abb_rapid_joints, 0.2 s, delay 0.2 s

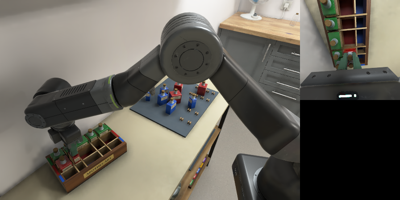R joints -6 61 50 0 69 131, 734 1 99, 0 0 -100, -81 59 0, 14. Torso joints 470. Base. Camera 432 375 638, 10 -79 -61, -99 -16 4
MoveAbsJ [-5.6,61.0,50.4,0.1,68.6,131.5], vmax, fine, tool0;
g_MoveTo 14.4;
Set_torso [469.6];
Set_base [0.0,0.0,0.0];

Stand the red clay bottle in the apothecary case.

MoveAbsJ [-5.6,61.9,50.7,0.1,67.4,132.0], vmax, fine, tool0;
g_MoveTo 26.4;
Set_base [0.0,0.1,0.0];
